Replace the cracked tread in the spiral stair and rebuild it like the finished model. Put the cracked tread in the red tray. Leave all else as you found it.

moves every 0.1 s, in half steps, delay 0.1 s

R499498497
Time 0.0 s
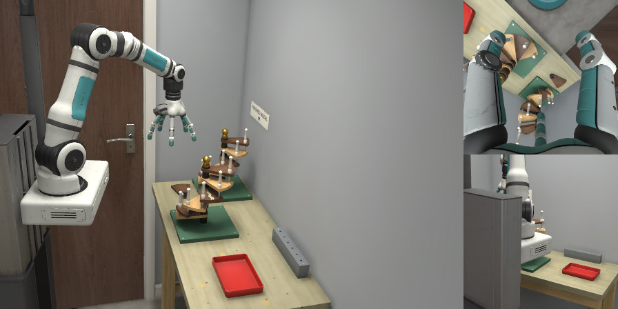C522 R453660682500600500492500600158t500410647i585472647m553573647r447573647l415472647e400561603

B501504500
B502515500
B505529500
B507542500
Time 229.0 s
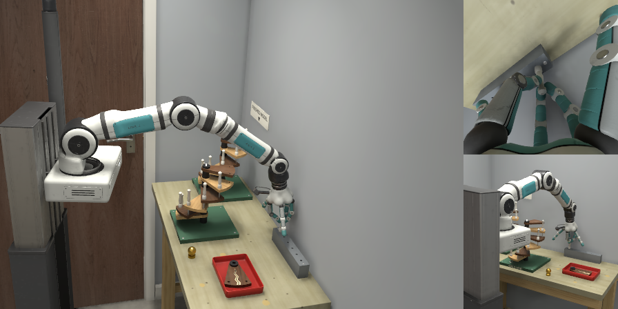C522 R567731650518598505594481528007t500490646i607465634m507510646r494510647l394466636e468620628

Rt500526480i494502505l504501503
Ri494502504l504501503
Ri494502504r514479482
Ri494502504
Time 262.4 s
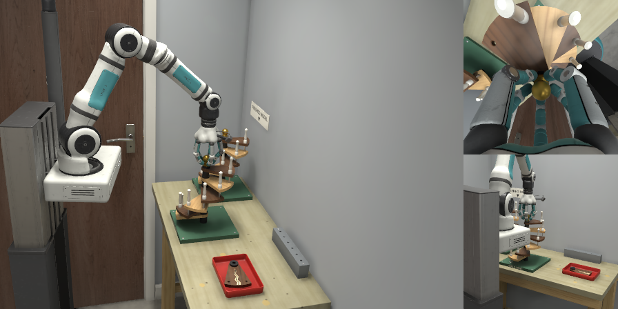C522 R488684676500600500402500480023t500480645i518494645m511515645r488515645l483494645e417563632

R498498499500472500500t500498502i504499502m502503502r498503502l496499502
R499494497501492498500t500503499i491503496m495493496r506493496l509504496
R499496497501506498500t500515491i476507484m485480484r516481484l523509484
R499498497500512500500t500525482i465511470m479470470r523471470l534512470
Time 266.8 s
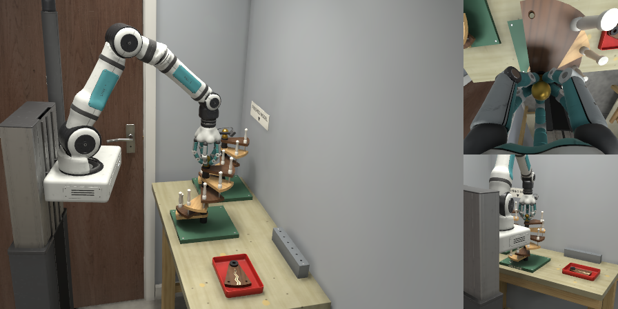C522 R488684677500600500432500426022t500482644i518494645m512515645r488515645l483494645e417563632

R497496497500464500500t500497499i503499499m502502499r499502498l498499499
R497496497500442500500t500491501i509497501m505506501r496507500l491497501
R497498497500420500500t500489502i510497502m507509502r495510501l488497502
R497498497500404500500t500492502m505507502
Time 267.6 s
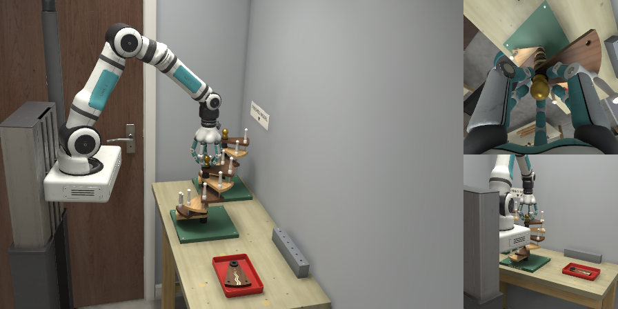C522 R488684676500600500543500410044t500470646i528491647m518524646r482525646l471491646e417563632

R497498497500394500500i501500500
R499498497500394500500
R499498497500394500500
R499498497500394500500
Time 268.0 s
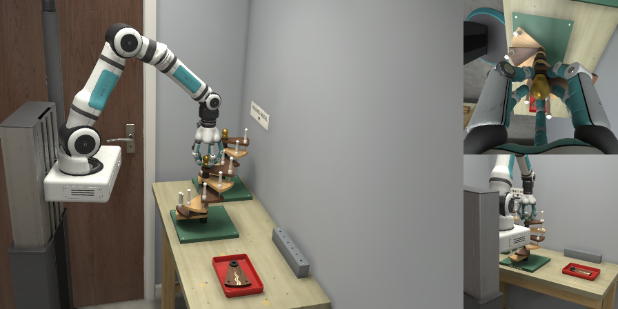C522 R489684676500600500594500466044t500470646i529491647m518524646r482525647l471491646e417563632

R497498497500394500500
R496498498500394500500
R498498499500394500500
R499498497500392500500
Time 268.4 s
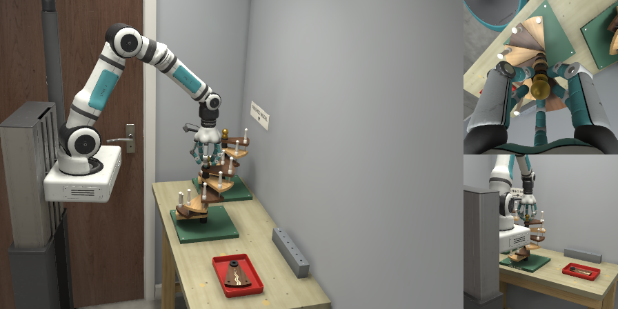C522 R488684677500600500590500543044t500470646i529491647m518524646r482525647l471491646e417563632

R499498497500392500500
R497498497500394500500
R497498497501394498500t500502500i498501500m499499500r502498500l501500500
R497498497501394498500t500505500i495501500m498497500r503496500l504501500
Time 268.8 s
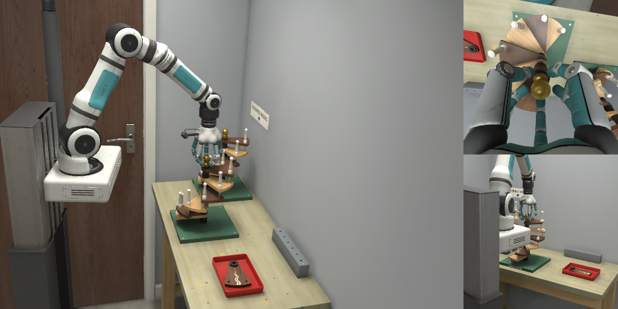C522 R488684676500600500533500595044t500470646i529491647m518524646r482524647l471491646e417563632

R498498499500394500500r503496500
R498498499500394500500t500505500i495502500m498496500r503496500l504501500
R499498497500394500500i497501500m498497500l504501500
R497498497501394498500t500506497i490503495m494492496r506491495l509503496
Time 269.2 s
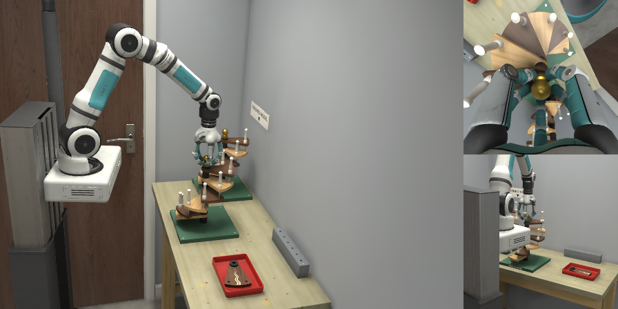C522 R488684676500600500456500590033t500476646i523492647m515520646r486520647l476492646e417563632

R497498497501392498500t500501500i499500500m499500500r500499500l500500501
R499496497498392499500t500499501m500500501l499500501
R499496497498394499500
R498498499500394500500
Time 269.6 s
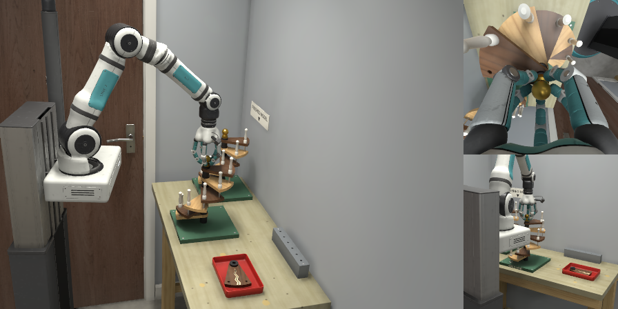C522 R489684676500600500405500532030t500477647i522493646m514519646r486518647l478493646e417563632

R496498498500394500500t500501500i500501500r501500500
R497498497501416498500t500504500i496501500m498497500r503497500l503501500
R497498497501446498500t500505500i495502500m497496500r503496500l504501500
R499498497500472500500t500505500i495501500m497496500r503496500l504501500
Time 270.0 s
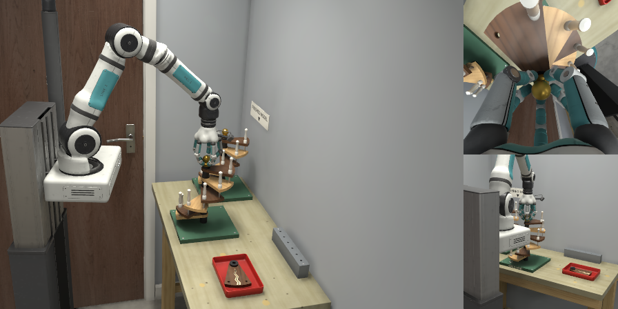C522 R488684676500600500405500469023t500481647i519494647m512516647r488516647l480493646e417563632

R499498497500492500500t500505500i495502500m497496500r503495500l504501500
R499498497500506500500t500501500i495502500m498498500r500499499l504502500
R499498497502512501500i500500499m500500499l505502500
R498500499502540501500t500503499i496501498m498496498r503495498l502501499
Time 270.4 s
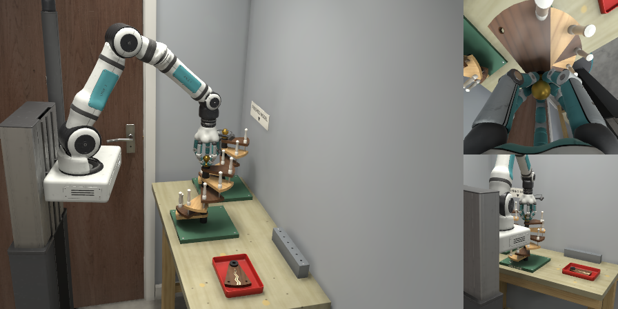C522 R489684676500600500404500472022t500482647i517494648m511516647r488516647l483495647e417563632

R496500498500576500500t500516492i480507488m487482488r514481488l518505489
R497500497500598500500t500524485i468511477m479473477r520472477l529508478
R499498497500604500500t500525484i467513474m478473475r521472475l531508476
R498498499500606500500t500527480i464514469m476471470r523470470l534508471
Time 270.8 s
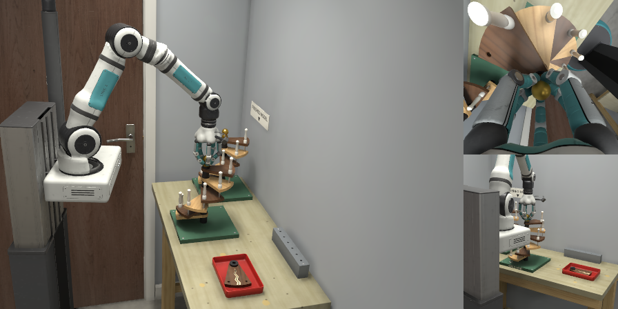C522 R488684676500600500407500536016t500485646i515493646m511513646r490513646l485496646e417563632

R498498499500606500500t500529478i462515465m475469466r525468466l537509467
R498498499500606500500l536508468
R498498499501606498500i462516465m474469466
R498498499501606498500
